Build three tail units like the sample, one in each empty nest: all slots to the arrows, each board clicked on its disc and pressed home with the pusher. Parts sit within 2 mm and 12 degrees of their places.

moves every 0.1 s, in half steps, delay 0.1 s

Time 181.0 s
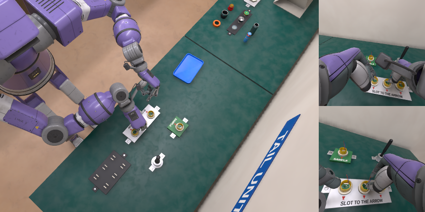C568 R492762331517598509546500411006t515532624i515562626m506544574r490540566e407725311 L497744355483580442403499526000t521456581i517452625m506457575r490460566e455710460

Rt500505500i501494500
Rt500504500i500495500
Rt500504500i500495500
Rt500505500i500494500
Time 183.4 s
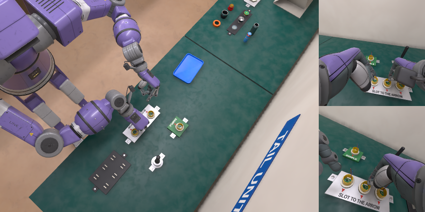C568 R493762332514598513572499431000t515540624i517551626m506544567r490541559e408715296 L497744355483580442403499526000t521456581i517452625m506457575r490460566e455710460

hold
hold
hold
Rt501504499i501497499
Rt500501500i500501500
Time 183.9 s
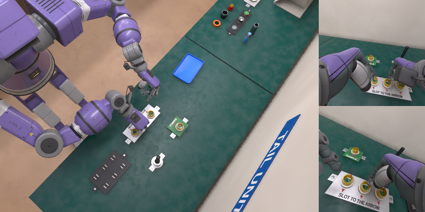C568 R493762332514598513572499431000t515540625i517552626m506544567r490541559e408715296 L497744355483580442403499526000t521456581i517452625m506457575r490460566e455710460

Rt500499500
Rt500498500i499501500
Rt500497500i500501500
Rt500497500i500503500
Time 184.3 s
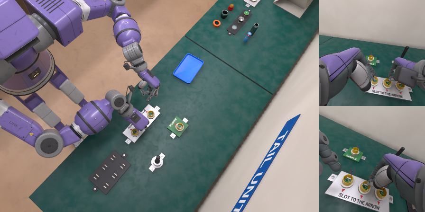C568 R493762332514598513572499431000t515537625i516553626m506544567r490541559e408715296 L497744355483580442403499526000t521456581i517452625m506457575r490460566e455710460

Rt500492500i499509500m500500503r500499503
Rt500488500i498514500m500500505r500499505
Rt500487500i498515500m500500502r500499505
Rt500492500i499510500m500500502r500500504
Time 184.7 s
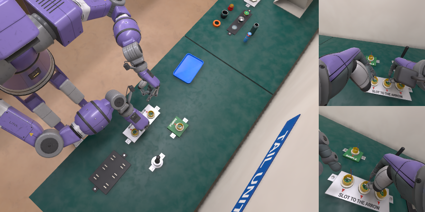C568 R493762332514598513572499431016t515525625i515568626m506544571r490540564e408715296 L497744355483580442403499526000t521456581i517452625m506457575r490460566e455710460

Rm500500502
Rm500499503
Rm500500502
hold
Rm500500501
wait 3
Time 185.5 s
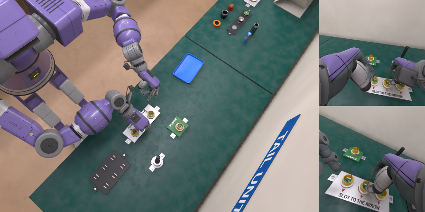C568 R493762332514598513572499431019t515523625i515571626m506543574r490541566e408715296 L497744355483580442403499526000t521456581i517452625m506457575r490460566e455710460

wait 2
R499488499
R495468494
R487446477504500496500
R479434454513498488500
R477436428522500482500e439488417
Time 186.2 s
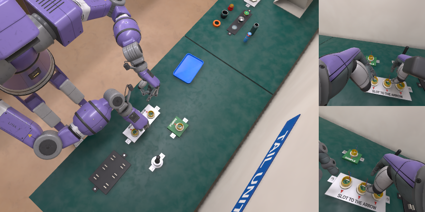C568 R491754329516598515572499431019t515523625i515571626m506543574r490541566e405713289 L497744355483580442403499526000t521456581i517452625m506457575r490460566e455710460

R479446410525500480500
R488458402523500478500
R496474397523500478500
R505482394523500478500
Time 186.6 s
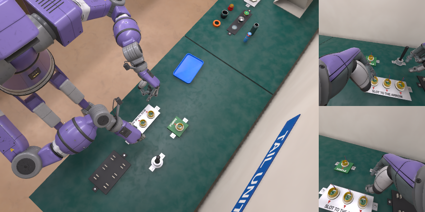C568 R489743308531589533572500431019t515523625i515571626m506543574r490541566e389712274 L497744355483580442403499526000t521456581i517452625m506457575r490460566e455710460

R512488393523500478500e439494461
R526496399525500477500e460494475
R545508411525500477500e488498493
R556522437519500482500
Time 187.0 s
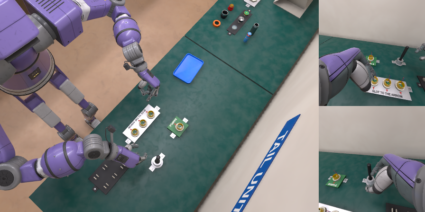C568 R494742288544576547573501431019t515523625i515571626m506543574r490541566e381711269 L497744355483580442403499526000t521456581i517452625m506457575r490460566e455710460

R558530465512500489500
R550534492506500495500
R537532507
R524524511
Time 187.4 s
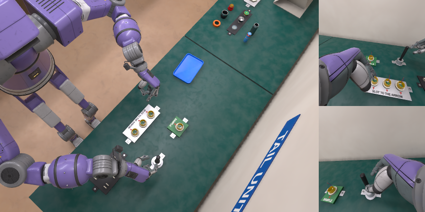C568 R505748284548571552573501431019t515523625i515571626m506543574r490541566e388712274 L497744355483580442403499526000t521456581i517452625m506457575r490460566e455710460

hold
hold
hold
R507508507
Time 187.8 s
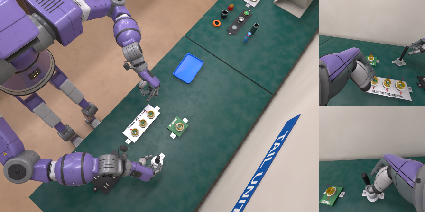C568 R506749285548571552573501431019t515523625i515571626m506543574r490541566e390713275 L497744355483580442403499526000t521456581i517452625m506457575r490460566e455710460

R512516513500502497500
R515518516
R511516512
R507510507
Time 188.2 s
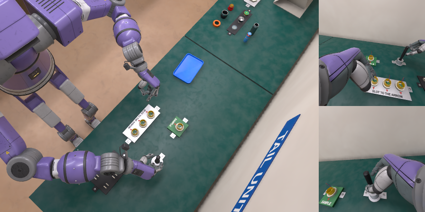C568 R509752288549570551572500431019t515523625i515571626m506543574r490541566e392715278 L497744355483580442403499526000t521456581i517452625m506457575r490460566e455710460

hold
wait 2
Rt500506500i500493500
hold
Rt500506500i500493500
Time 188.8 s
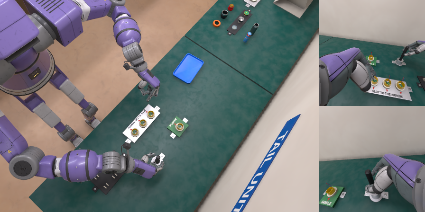C568 R509753288549570551572500431015t515526625i515568626m506543574r490541566e392715278 L497744355483580442403499526000t521456581i517452625m506457575r490460566e455710460

Rt501505500i501494500
Rt500501499i500497499
Rt500506498i501493498m500500499r500500499
Rt500502500i500499500m499500500r500500501
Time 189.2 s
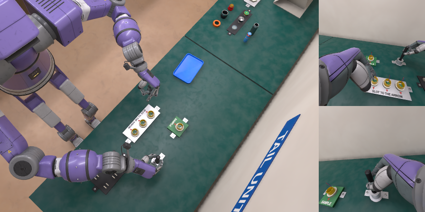C568 R509753288549570551572500431006t515531624i516561625m506543574r490541566e392715278 L497744355483580442403499526000t521456581i517452625m506457575r490460566e455710460

Rt500502500i500497500r500499500
Rt501506499i501493498m500500498r500500499
Rt501510497i502488496m501500497r500500497
Rt501509497i502491497r500500497
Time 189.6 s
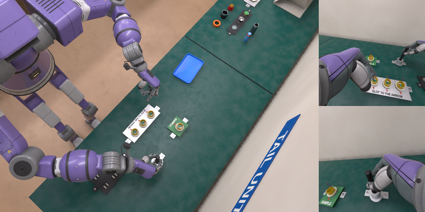C568 R509753288549570551572500431004t515532624i516559625m506543572r490540564e392715278 L497744355483580442403499526000t521456581i517452625m506457575r490460566e455710460

R500486500t501510497i501491497m500500497r500500497
R500464500t501511497i501490497m500500497r500500497
R500438508500498500500i501489497m500500497r500500497
R496424525500496500500m500500497r500500497e499472482
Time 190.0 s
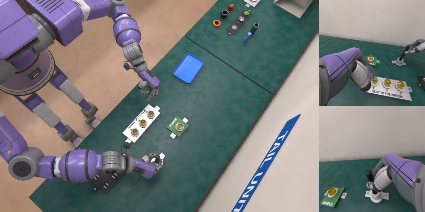C568 R509748288549570551572500431004t515533624i516559625m507544569r490540561e392713277 L497744355483580442403499526000t521456581i517452625m506457575r490460566e455710460

R493422551500490500500t501510497m500500497r500501497e501474483 L503494503503502497500
R489430576500486500500t501507498i501493497m500500497e505482490 L510484507505506490500
R486452593500484500500t501505499i501495498m500500497e506496500 L518472510506512483500
R483470598500486500500t501504499i501496499m500501499r500501500e507504507 L525462515508516479500
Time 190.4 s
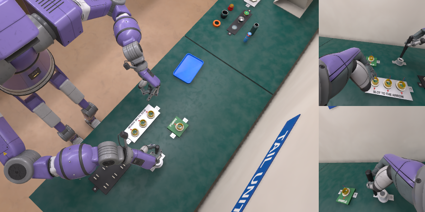C568 R506732302545570555578500437004t515532624i516559625m507544565r490541558e392709275 L499741356486582445405504530000t521456581i517452625m506457575r490460566e457706461

R478486605500488500500t501506499i501495499m500500501e508512514 L532454519509518475500
R478496605501490501500t501508498i501492498m500500501 L533454521509518472500
R477498607500490500500t501507499i501493498 L529454517508518471500
R475500608500488500500t500505499i500495498 L524458511507520469500
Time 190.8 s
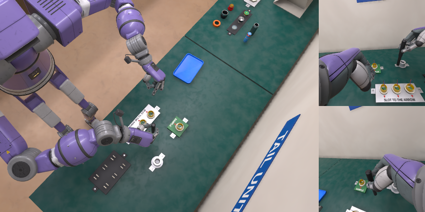C568 R502731321541570558582500442004t515532624i516559626m507544566r490542558e395713279 L505733360494587451410517541000t521456581i517452625m506457575r490460566e459694465

R478506600500488500500t500503499i500496499m500500501r500500501 L516464502505516473500
R484514586501490501500i500497499m500500502r500499502e516518529 L506476492503512480500
R492528568t500502499m500500503r500499503e513518529 L492486477502508487500
R503542541500496500500i500498499e506520527 L481498465
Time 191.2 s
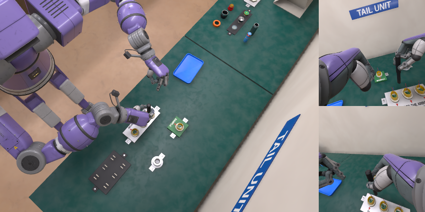C568 R498733343536570561586500449005t515532624i516559626m507544567r490541560e398717285 L507727359505589454420531552000t521456581i517452625m506457575r490460566e461690465

R511548523m499500502r500500502e501522524 L479504463499500499500
R509548513t501506499i501495499e499520520 L478508465
R507534507t501510497i501490497m500500499r500500499e501514513 L482508475
Rt502511497i502489496m500500497r500500497e500506506 L492502488
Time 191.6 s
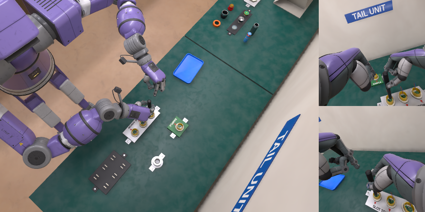C568 R500743346536570561586500450004t515532624i516559625m506544569r490541561e398721289 L503728352505589454420532551000t521456581i517452625m506457575r490460566e464695461

hold
Rt501508498i501492497m500500497r500501497
Rt500510497i501490497m500500497 L499502501
R500500500500502500500t501511497r500501498
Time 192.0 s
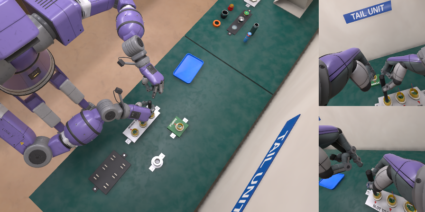C568 R500743346536570561586500450004t516532624i516559625m506544566r490542558e398721289 L503728352505589454420531551000t521456581i517452625m506457575r490460566e464696460

Ri502489497m500501498
Rr499501499
Rt501509498i501491497m500501499
R503502500497500500500t501506499i501494498 L497502494
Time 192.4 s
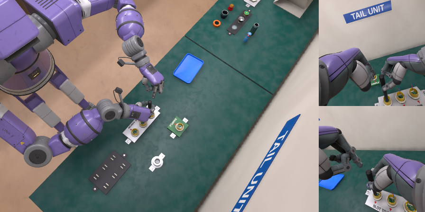C568 R500743346536570561586500449004t515533624i516559625m506545563r490543556e398721290 L503728352505589454420531551000t521456581i517452625m506457575r490460566e463696460

R508504500496500501500t501504499i501496499m500500502r500499501 L491506487
R508504500494500503500t501504499i501497499m500499503r501499502 L486508483
Rt500503499i500497499m500499504r501499503 L486508483
Rm500499504r500499504 L491504487
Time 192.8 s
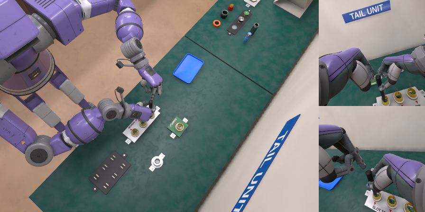C568 R501743346536573559586499449005t515532624i516559626m507544566r490542558e399721290 L501729349505589454420531551000t521456581i517452625m506457575r490460566e464701458

Rt500502499i500497499
Rm500500503r500499503
Rt501505499i501496499
Rt501509498i501492498m499500500r500500499
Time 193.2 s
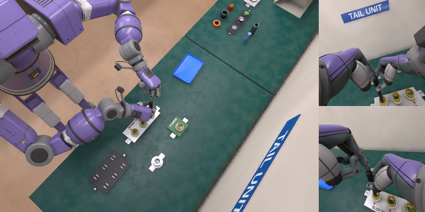C568 R501743346536573559586499449005t515531624i516559625m507544569r490541562e399721290 L500729348505589454420531551000t521456581i517452625m506457575r490460566e464703457

R500502500t502512497i502489497m500500497r500501497 L500504500
R500504500t501511497 L500508500
R500508500t501508498i501491497m500500497r500501497 L500512500
R500508500499502499500t501506499i500494498m500500497 L500512500
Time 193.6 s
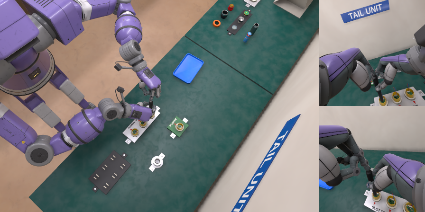C568 R501744346536573559586499449004t515533624i517559626m506544567r490542559e399721291 L500730348505589454420531551000t521456581i517452625m506457575r490460566e463703457

R500508500t501505499i500495498m500501498 L500512500
R500508500t501504499i501497499m500500501r500500501 L499512501
R500510500t500504499i500497499r500499502 L499512501
R500508500t500503499i500498499m500499503r500499503 L500512500
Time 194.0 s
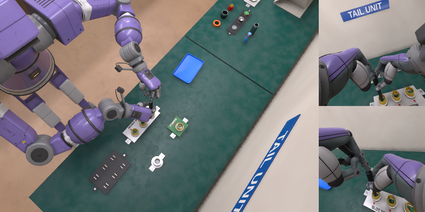C568 R501746346537573558585498448005t516532624i516559625m506544566r490542558e398722291 L500733348505589454420531551000t521456581i517452625m506457575r490460566e462705457

R500508500m500500503r500499503 L500512500497500500500
R500506500t500502499m500500503 L500512500
R500504500t501504499i501495499r500500502 L500512500500500500500
Rt501509498i501491498m499500500r500501500 L500512500i500501500
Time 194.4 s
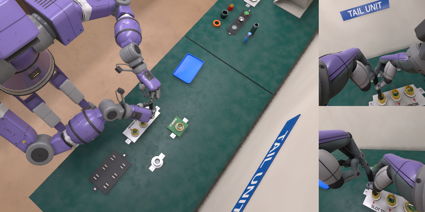C568 R501747346537573558585499448005t515532624i516560625m506544569r490541561e398723292 L500735348505588453420532551000t521456581i517452625m506457575r490460566e461706457

Rt501511497i502488496m500500497r500501498 L500516500
L500520500e499502499
Rt501508498i501491497m500500497r500500497 L500524500e499504499
Rt501506499i501494498m500500497r500501497 L501530501
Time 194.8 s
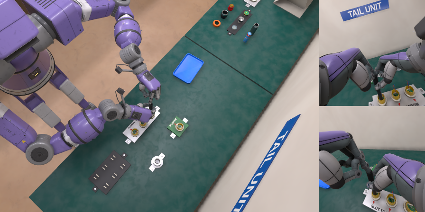C568 R501748346537573558585499448003t515533624i516559625m506544567r490542560e398722292 L500735348506588452421533551000t521456581i517453624m506457575r490460566e461706457

R503502500t501505499m500501498r500500498 L501534501i500499500
Rt501503500i501495499m500500501r500500501 L500536503
Rt501501500i501496499r500499502 L501500501501500501500
Rm500499503r500499503 L500500500503500503500
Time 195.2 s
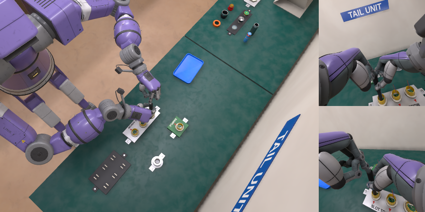C568 R501748346537573558585498448004t515533625i516560626m506544566r490542558e398723292 L500736348507587451421534551000t521456581i518453624m506457575r490460566e461706458

Rt500503499i500496499m500500503 Li500499500
R499500499 Li500499500
hold
hold
